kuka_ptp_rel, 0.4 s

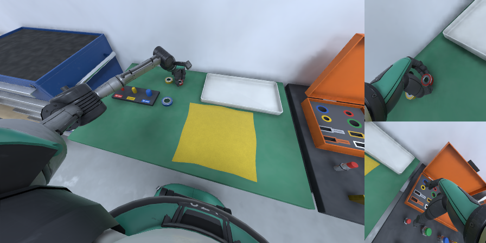R joints 39 120 -40 124 96 -37 21, 421 -426 184, 0 0 -100, 100 0 0, 96, tips 15 -12 123, 24 105 124, 6 106 125, -10 40 66, -21 39 60. L joints 65 34 -59 70 47 -56 24, 679 207 15, 1 0 -100, -99 14 -1, 34, tips 15 -20 125, 24 -69 126, 6 -70 126, -10 -40 66, -21 -39 59. Torso joints 229. Base. Head 16 49. Camera 134 21 467, 52 18 -83, 27 -96 -4

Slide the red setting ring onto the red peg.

R: PTP_REL {A1 0.19, A2 0.19, A3 -0.23, A4 0.12, A5 0.14, A6 0.14, A7 -0.13}
L: PTP_REL {A1 0.61, A2 0.66, A3 0.46, A4 1.55, A5 0.26, A6 -1.57, A7 0.28}
L: GRIP(16.0)
L: SET_thumb({thumb_x 1.3, thumb_y -18.2, thumb_z -4.1})
L: SET_index({index_x -0.8, index_y 9.9, index_z -1.8})
L: SET_middle({middle_x 0.0, middle_y 9.7, middle_z -2.8})
L: SET_ring({ring_x 0.1, ring_y 0.1, ring_z -4.2})
L: SET_little({little_x 0.9, little_y 0.0, little_z -2.4})
